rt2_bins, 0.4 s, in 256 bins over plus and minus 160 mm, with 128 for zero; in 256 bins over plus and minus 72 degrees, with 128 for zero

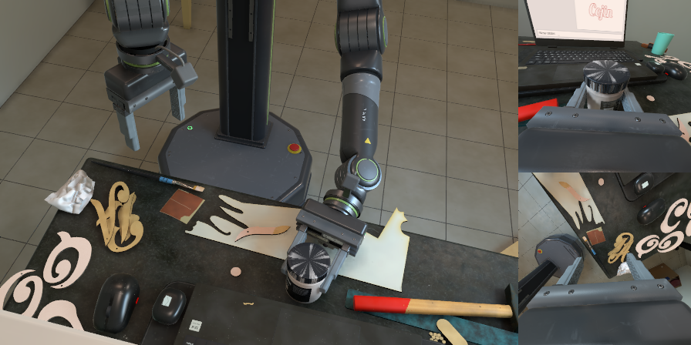R 644 54 231, 1 0 -100, 89 -46 1, 81. L 726 321 44, 94 -26 -21, -26 -96 0, 58. Camera 1180 330 783, -65 -14 -74, -24 97 3

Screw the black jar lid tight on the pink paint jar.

0 128 128 128 128 128 128 67 128 128 126 128 128 128 144
